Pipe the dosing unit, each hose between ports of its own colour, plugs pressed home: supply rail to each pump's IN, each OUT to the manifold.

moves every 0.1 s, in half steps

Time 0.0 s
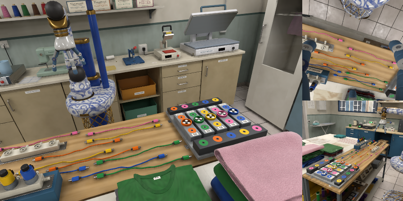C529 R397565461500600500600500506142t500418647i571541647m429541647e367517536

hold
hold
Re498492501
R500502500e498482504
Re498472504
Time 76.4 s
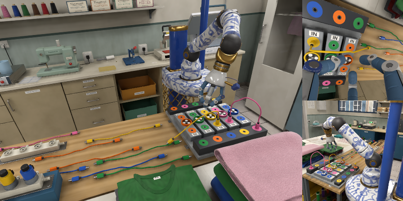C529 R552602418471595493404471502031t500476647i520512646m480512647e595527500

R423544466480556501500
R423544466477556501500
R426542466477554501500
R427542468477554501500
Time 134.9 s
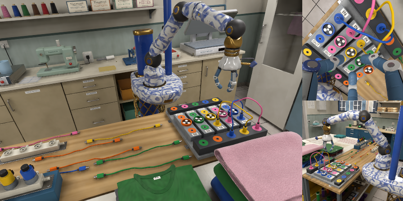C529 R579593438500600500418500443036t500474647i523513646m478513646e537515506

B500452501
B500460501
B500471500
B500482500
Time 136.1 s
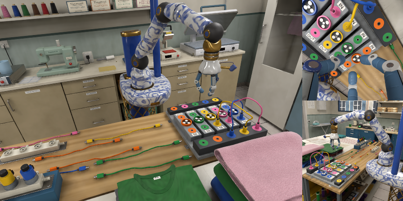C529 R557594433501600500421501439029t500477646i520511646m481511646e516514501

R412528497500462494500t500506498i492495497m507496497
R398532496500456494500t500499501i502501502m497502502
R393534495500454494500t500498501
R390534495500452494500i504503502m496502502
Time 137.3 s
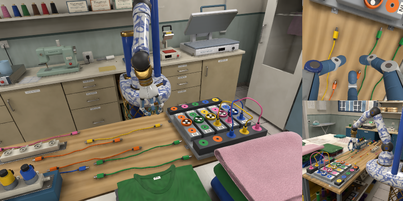C529 R492616429514599504508503400030t500477647i520512647m480511647e487507494

R391536497495452494500
R391534494493454492500
R391534494493452492500e455522457
R393536495493454492500e452526457
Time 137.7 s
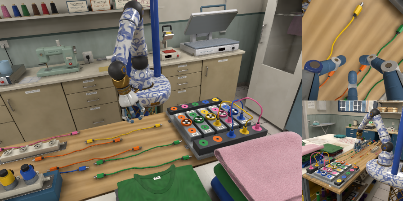C529 R470623428519598505540497409030t500477647i520512647m480511647e478511486

R393536495493454492500e445530458
R401538496491458492500
R414542495492462494500
R442550497495474497500
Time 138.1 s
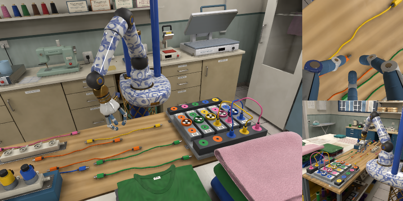C529 R449631427523597506566489425030t500477647i520512647m480511647e466518477

R467554499496486498500
R487546501497494500500
R496532501
R500516500
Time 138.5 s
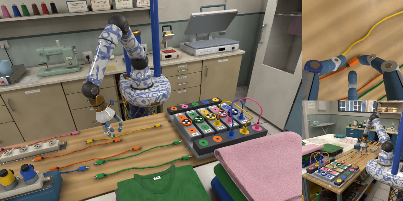C529 R445641427524597507571488430030t500477647i520512647m480511647e461523472

hold
hold
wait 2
R503506495
R506512489500498500500
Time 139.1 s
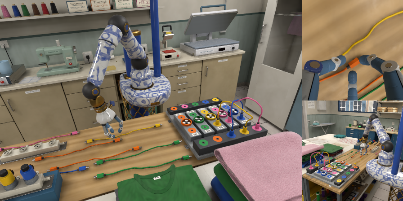C529 R445642427523597506570488430030t500477647i520512647m480511647e461524472

R508522485
R508528482500498500500
R508528485
R505522490500498500500
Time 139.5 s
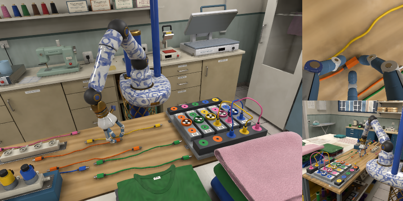C529 R446646424523597507571488431030t500477647i520512647m480511647e461528468

R502516496
R500510500t500503500i497498500m502499500
R498506501t500505500i495497500m504498500
R497504500t500505500i499499499
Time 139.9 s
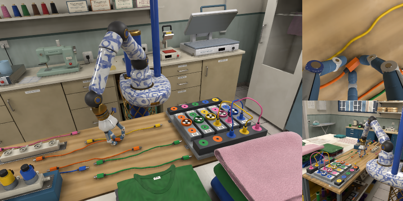C529 R447649423523597507572488431027t500480647i520512647m482511647e460529467

Rt500505500m504498500
R496506498t500501500i497498499m501499500
R496504498t500500499i495497499m501499499
R496504498
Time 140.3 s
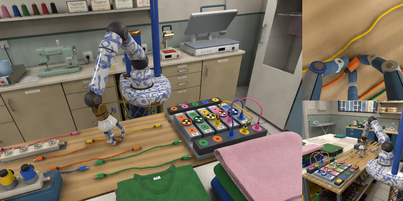C529 R447649423524597507572488431024t500483646i521512647m485509646e460530466

hold
hold
R496504501500500500500
R494504500500500497500
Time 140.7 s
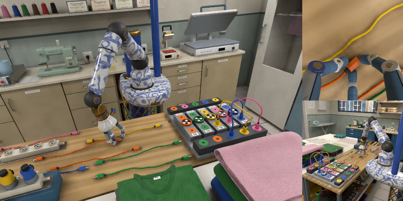C529 R446649423524597507572487432024t500482646i521512647m485509646e460530466

R494504500504502489500
R493504498507502481500
R493504498509500471500
R493504498510500465500i498499499
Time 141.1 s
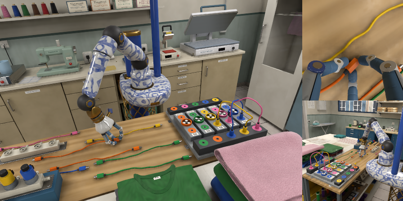C529 R446649423537592511569481430021t500483645i518511647m485509646e453534465

R493506498510500462500
R496506498511500461500
R496506498511500461500
R496506498510500462500
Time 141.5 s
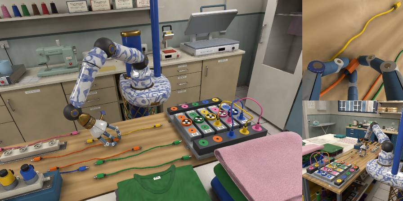C529 R445649422559578519563469428021t500483645i518511647m485509645e442547462

R496506498510500462500e458578489
R497506500510502465500
R500506500508502472500
R500504500504500480500
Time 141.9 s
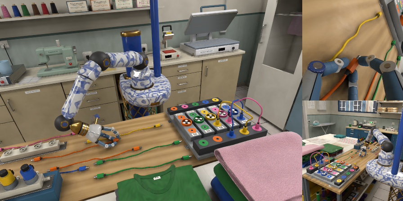C529 R444649422576561523554461426020t500484645i517510646m486509645e434561460

R500504500502500490500
hold
hold
Rt500502500i495497498m503495498
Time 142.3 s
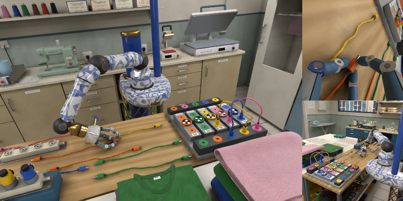C529 R444649422578557524553459425019t500484645i517510646m486509645e433564460

Rt500512495i481489490m516487490
R501502502t500515493i479488487m519486487
R501500502t500516492i483490489m520487487
R500496500t500516491m520487486
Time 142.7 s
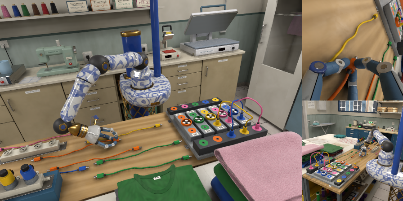C529 R444649422578557524553459425011t500486645i510506643m488507644e433564460

R500484500t500517490i484490489m521486485
R500472500t500518490i483490488m521485484
R500460500i482489488m522485484
R500454500t500519489i481489487m523484483
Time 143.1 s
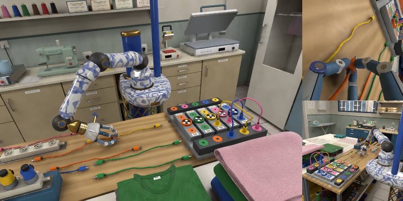C529 R444644422578558524553459425010t500486645i510506643m488507644e433560461

R500460500t500520488i481488486m524483481
R500474500i480488485
R500486500t499521487i479488484m525482480
Rt499522487i478487484m526482479
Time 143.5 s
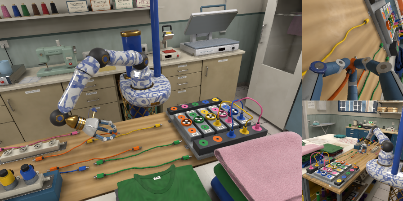C529 R444638422578558524553459425010t500486645i510506643m488507644e434556462

hold
hold
hold
R514496498502500506500
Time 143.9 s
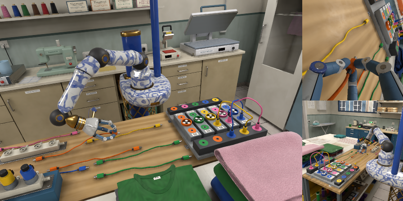C529 R444638422578557524553459425010t500486645i509506643m488507644e434556462

R531492497503502513500
R557484493505504527500
R577476491507506536500t499522486m525481479
R590472491507508542500t499525483i475485479m529479474
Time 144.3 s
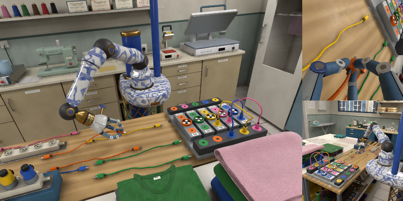C529 R455636421568569524557471423010t500486645i509506643m488507644e445544462

R593472491507510544500t499528480i472484475m532478469
R594472490507510544500t499529480i472483475m533478469
R596472488507510544500t499529479i471483474m533477467
R596474488504512544500t499530478i471482473m534477466
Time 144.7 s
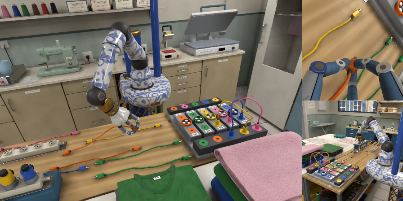C529 R474631419545586524556493418009t500487644i509506643m488506644e466528466

R594474490501514544500t499530478i470482472m535477465
R596474491500514543500t499529480i472483475m533477468
R596474488498514544500t499529479i472483474m534477467
R596474488498514544500t499527482i475485479m531478472e605494526
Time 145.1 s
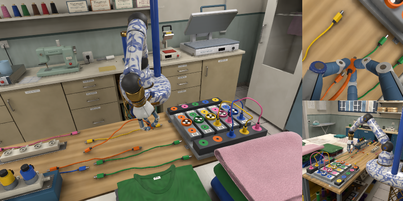C529 R493626417518596521547510412009t500487644i509506643m488506644e487522472

R597474490495514544500t499522486i481488485m526481478e602504523
R598476491495514544500t499524485i479487483m527480476
R597476490493514543500t499524485i479487484m527480477
R594478490491514542500t499523486i481488486m526480478
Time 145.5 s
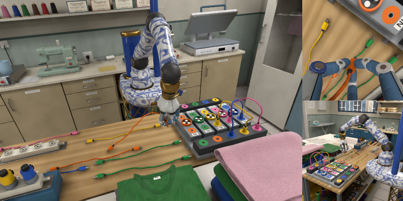C529 R512620415490598517533519408010t500487644i509506643m488506644e507524477

R594480490490508538500t499523486
R583486489490492525500t499526483i477486482m529479474
R573490490492474512500t499529480i474484478m532477469
R562494489496456501500t499528480
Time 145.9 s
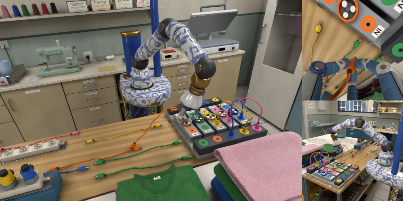C529 R530617412470595509534519408009t500487644i509506643m488506644e520531479

R558498487499444496500t499523485i481488486m526480477
R555500487499440493500t498525484i480487485m528479476
R555500487498438494500t498528481i476485481m531478471
R553500488497438497500t498530478i473483476m534476466
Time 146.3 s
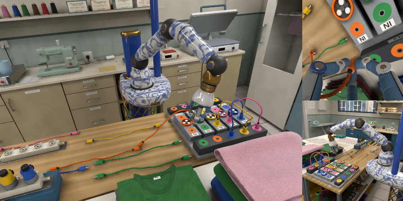C529 R541617409473596496569516429009t500487644i509506643m488506644e522532480

R555500487499436498500t498532476i471482474m535476463
R555500487497436500500t498532476
R555500487496438501500t498531476i472483474
R555500490495440504500t498531476
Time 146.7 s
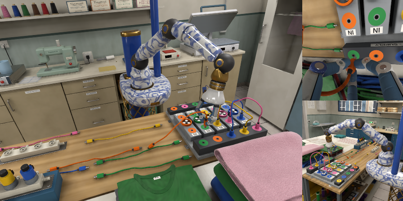C529 R553617406478596482593516467009t500487644i509506643m488506644e524532481

R553502488494442505500t498531476
R546514489494452505500t498531477i472483475
R537526491495464504500t498531477
R526540493497480503500t498530478i474484478m533476466
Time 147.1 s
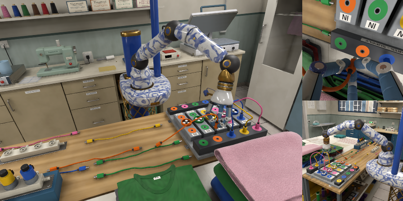C529 R563620403482594472598519500009t500487644i509506643m488506644e527535482

R515544495498492501500t498525483i481487485m528478474
R504536499t498523485i483489488m526479477
R500524500t498523485
Rt498523485
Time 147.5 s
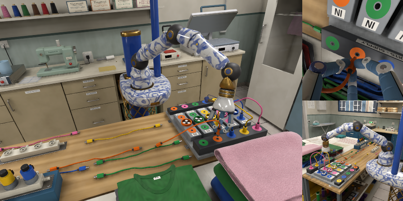C529 R565627403482594471598520504009t500487644i509506643m488506644e529539480

R500502500t498523485i483489488
Rt498524485
Rt498524485i484489488
Rt498524485
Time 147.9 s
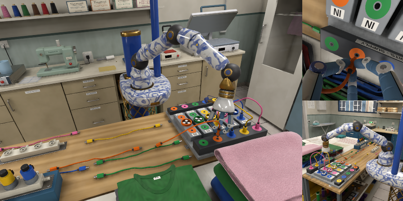C529 R565628403482594471598520504010t500487644i510506643m488506644e529539480

Rt498524484
R500502500502500499500t498524484
R499506498506500498500t498524484m527479476
R500510497507500496500t498524484
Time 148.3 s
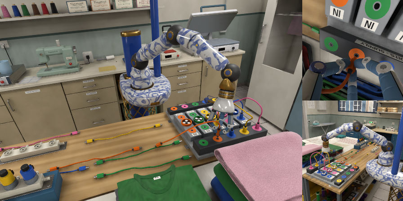C529 R565628403483595473598519504010t500487644i510506643m488506644e529539479

R500514497506500498500t498524485i484489489
R499514498504500499500t498524484
R500512500t498524484
R500508500t498524484
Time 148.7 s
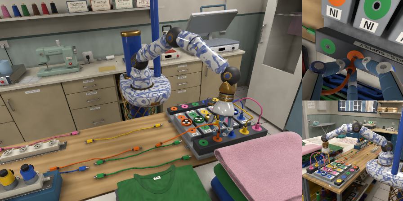C529 R565631402484596476598517505010t500487644i510506644m488506644e528541477

R500508500t498524484i485489489
Rt498527481i481487485m530477471
Rt498530478i477485481m533476466
Rt498532475i474483477m536475461
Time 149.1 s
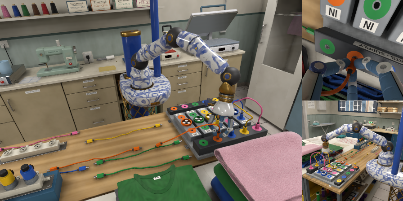C529 R565631402485596476598517505009t500487644i510506643m488506644e528541477

Rt498532475
Rt498532476
R500506500t498530478
R500510500t498530478i474483478m535475462
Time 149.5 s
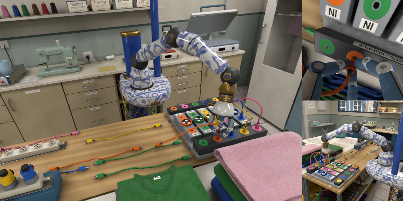C529 R565631402485596476598517505009t500487644i510506643m488506644e528541477

R500516500t498530477
R500520500t498531477i474484478
R500526500t498531477
R500526500t498530478m535475463
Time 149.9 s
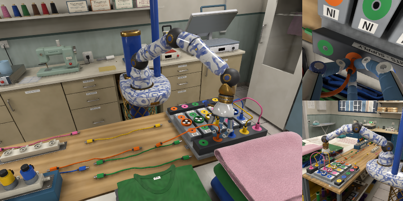C529 R565633403485596475598517505009t500487644i509506643m488506643e529542477

R499532498t500529479i468481468m536480467
R499536498
R499536498
R499530498
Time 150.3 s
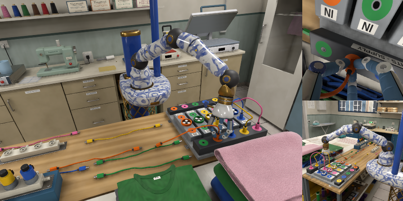C529 R565634403485596475599517505009t500486644i509505642m488506643e529543477

hold
hold
R499530498
R499528498
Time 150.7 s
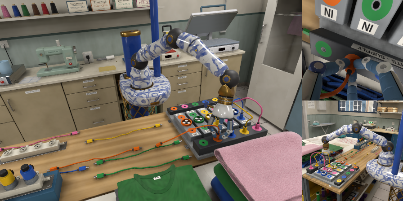C529 R565634403485596475599517505009t500486644i509505642m488506643e529543477

R499524498
R499518498
R499508498e507504505
R499502498
